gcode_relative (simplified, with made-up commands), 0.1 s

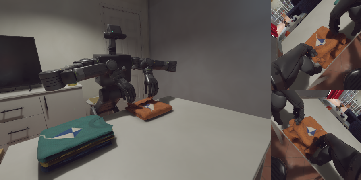R 401 -90 73, -11 7 -99, 94 32 -8, 47, tips 15 16 124, 21 78 125, 4 78 125, -13 78 122, -27 80 109. L 403 70 74, -11 -7 -99, -95 30 8, 47, tips 16 -16 125, 21 -77 126, 4 -78 125, -12 -78 122, -27 -80 109. Base. Camera 1021 -463 293, -80 55 -22, 58 81 -7

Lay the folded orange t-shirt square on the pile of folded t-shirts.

T1 G91 G1 X3.0 Y-0.1 Z5.2 A0.1 B-1.0 C0.0 S46.8
T2 G91 G1 X3.2 Y0.2 Z5.2 A0.0 B-1.0 C0.0 S46.9
